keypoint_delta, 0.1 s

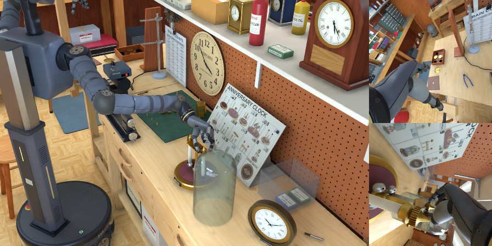R 82 936 1267, -1 56 -83, 100 0 -1, 17, tips 15 25 124, 15 69 125, 6 44 71, -10 40 63, -22 39 58. L -582 655 2196, 0 100 0, -48 0 -88, 96, tips 15 12 123, 21 -106 124, 4 -106 125, -13 -107 122, -28 -104 102. Base. Camera 1111, 0 54 84, 100 0 0

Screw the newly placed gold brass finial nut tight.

R484500499535500497526500507t500500500i500500500m500500502r500500501l501501501 L500500500 B500500500
